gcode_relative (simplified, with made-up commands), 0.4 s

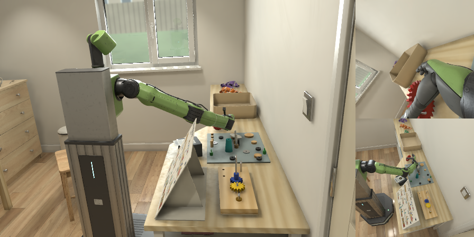R 477 -593 94, 73 67 -16, 65 -74 -16, 96, tips 15 -19 120, 21 113 120, 4 113 122, -13 114 118. Base. Camera -1391 -736 737, 92 21 -32, 20 -98 -6

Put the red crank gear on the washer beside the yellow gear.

G91 G1 X-4.2 Y4.9 Z-16.6 A0.6 B-0.6 C-0.7 S96.0
